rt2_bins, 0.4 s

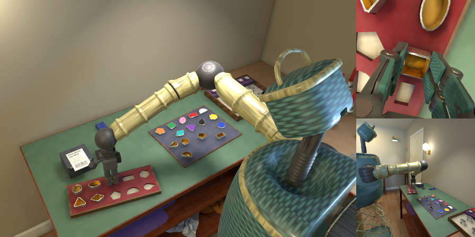R 711 161 52, -1 0 -100, 93 -36 -1, 34. Camera -117 576 1156, 55 -53 -65, -67 -75 4

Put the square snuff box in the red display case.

0 128 128 121 128 128 128 194
